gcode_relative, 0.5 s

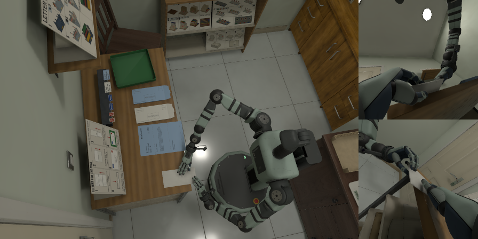R 516 -89 787, 16 23 -96, 53 80 28, 25, tips 47 87 63, 22 120 82, 4 129 85, -15 121 82. L 483 14 814, 51 -86 -7, -3 6 -100, 10, tips 13 -30 105, 20 -53 105, 6 -53 106, -8 -33 56. Base. Camera 750 282 2589, -13 -36 -93, -98 17 7

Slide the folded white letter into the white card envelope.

T1 G91 G1 X-0.1 Y0.4 Z-0.2 A0.0 B0.0 C0.0 S9.8
T1 M100 (middle) 0.7 -1.0 0.7
T1 M100 (ring) -0.1 0.7 -0.9
T2 G91 G1 X0.0 Y0.0 Z0.0 A0.0 B0.0 C0.0 S0.0
T2 M100 (thumb) 1.2 -10.2 -3.9
T2 M100 (index) -0.9 5.2 -0.9
T2 M100 (middle) -0.9 4.7 -1.5
T2 M100 (ring) 0.0 0.5 -1.9
